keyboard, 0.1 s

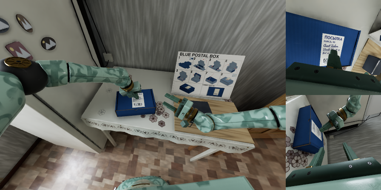R 125 425 336, -78 0 62, 1 -100 0, 60. L -38 484 407, 32 93 19, 95 -33 2, 0. Base. Head -6 49. Camera 1335, 0 75 66, 100 0 0

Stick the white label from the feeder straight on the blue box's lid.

L> d1 f2 s10
